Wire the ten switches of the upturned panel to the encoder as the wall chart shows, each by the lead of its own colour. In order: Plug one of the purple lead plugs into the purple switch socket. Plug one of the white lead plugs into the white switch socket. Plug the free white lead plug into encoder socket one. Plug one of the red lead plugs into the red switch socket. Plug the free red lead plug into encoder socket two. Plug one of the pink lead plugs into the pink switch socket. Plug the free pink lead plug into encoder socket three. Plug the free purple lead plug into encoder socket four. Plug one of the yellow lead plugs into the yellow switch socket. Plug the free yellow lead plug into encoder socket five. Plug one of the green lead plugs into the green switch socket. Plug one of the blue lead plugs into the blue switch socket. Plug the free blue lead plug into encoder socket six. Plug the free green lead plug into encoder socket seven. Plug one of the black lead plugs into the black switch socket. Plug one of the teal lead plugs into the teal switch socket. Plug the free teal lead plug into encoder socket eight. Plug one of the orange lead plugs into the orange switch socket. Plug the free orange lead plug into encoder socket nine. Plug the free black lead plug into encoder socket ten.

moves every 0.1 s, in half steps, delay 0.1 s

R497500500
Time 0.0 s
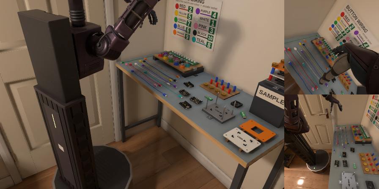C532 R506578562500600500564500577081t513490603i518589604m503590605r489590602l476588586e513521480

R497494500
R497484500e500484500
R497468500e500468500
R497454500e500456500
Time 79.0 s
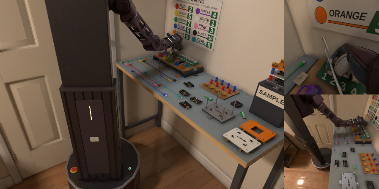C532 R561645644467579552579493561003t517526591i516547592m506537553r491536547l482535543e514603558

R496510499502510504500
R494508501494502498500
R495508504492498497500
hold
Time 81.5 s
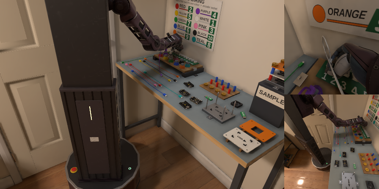C532 R561645644468581549580496560003t517526591i516547591m506537553r491536547l482535543e514604558

R495512504489490495500
R496512502503496502500
R496512499515502510500
R497512498518510513500
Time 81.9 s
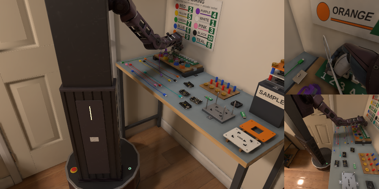C532 R561645644468583545577496563003t516526591i516547591m506537553r491536547l482535543e515602559

R497510498513514509500
R496508499503510502500
R494508501494502498500t499520489i504482487
R496508502492498497500
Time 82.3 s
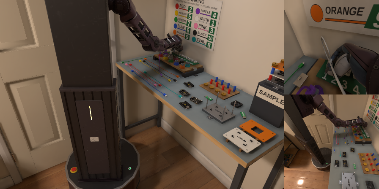C532 R561646644467578553582495557003t516526591i516547591m506537553r491536547l482535543e513604558

hold
hold
R494508501501500498500
R494508501503502500500
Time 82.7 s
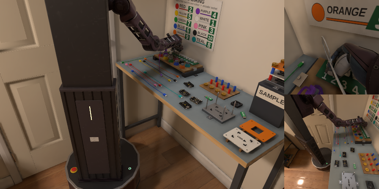C532 R561646644468580551581496558003t516526591i516547591m506537553r491536547l482535543e513604558

R494510501501502498500
R494510501500502497500
hold
R496512502
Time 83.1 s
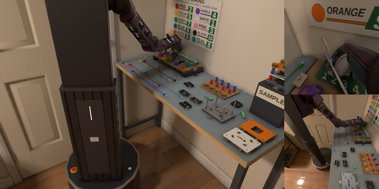C532 R561646644470579553582493557003t516526591i516547591m506537553r491536547l482535543e512605558

hold
hold
hold
R496510502496498502500
R496508502495498504500
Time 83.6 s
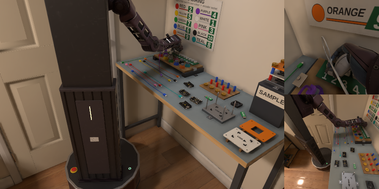C532 R561646644470579553582493557004t516526591i516547591m506537553r491536547l482535543e512605558

R496510502492498504500
R496510502492498504500
R496510502493498503500
R496512502
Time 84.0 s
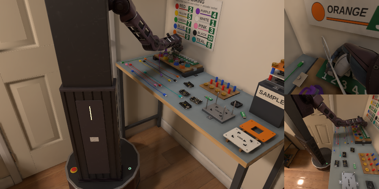C532 R561646644468581550581497558004t516526591i516547591m506537553r491536547l482535543e513603559

hold
hold
hold
R497506500t499511495i502491495
R497500500500500500500t500501500i500499500
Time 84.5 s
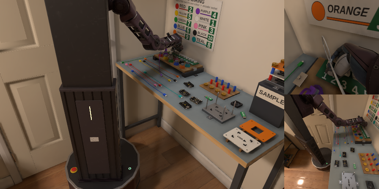C532 R561646644467581549581498558004t516526591i516547591m506537553r491536547l482535543e514603559

R497498500t500498500i499502500
Rt500496500i498504500
hold
R498498499i499502500
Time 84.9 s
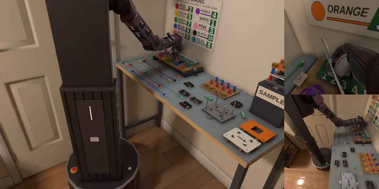C532 R561646644467581548581498558007t515524591i516549591m506537553r491536547l482535543e513604559

R503494492t500502500i499503500m500499504r500499503l500499503
R508488486t500502500i499504500m500499506
R515480476t499502499m500499506l501498503
R520472465t499499499i499505500m500500505r501498503l500499504
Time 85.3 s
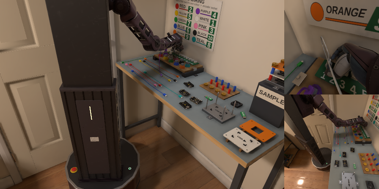C532 R562645643467581548581498558008t515524591i515552591m506536556r491535550l482534545e514604558

R519460449i499505500r501498503
R515450434501502498500i499505501m500500502l500500503
R507442414503504490500r500500502
R498436398503506478500i500500501m500500501r500501502
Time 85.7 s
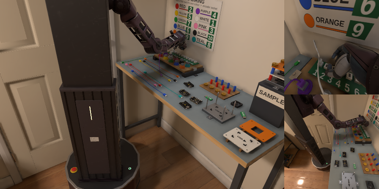C532 R566638634468581549582497558011t514523590i514557591m506536561r492533553l482533549e516606549

R486432388504510466500i500499500r500500501
R479432385503510458500r500500501e445532395
R467436394503508451500
R456444410504504446500
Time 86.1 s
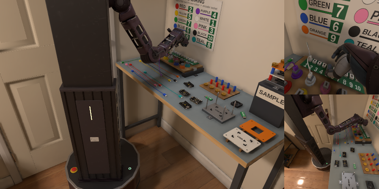C532 R565625613489584552583479552011t514522590i514557592m506536562r492533555l482533550e509612528

R441456438509498445500
R432468464511490446500
R428482488514482449500
R426492504516476450500
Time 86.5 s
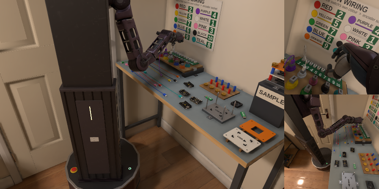C532 R556615599519580557568448551011t514522590i514557592m506536562r492533555l482533550e493616512

R426500514517472451500
R428504518517470456500
R432508520514468456500
R433510521514466456500
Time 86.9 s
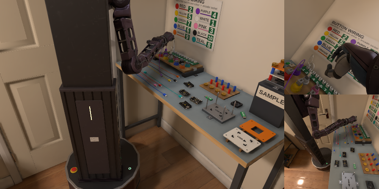C532 R542614601533564569537424553011t514522590i514557592m506536562r492533555l482533550e487613501

R435514523511464456500
R437516524507464456500
R438518522504462456500
R439518521501462457500
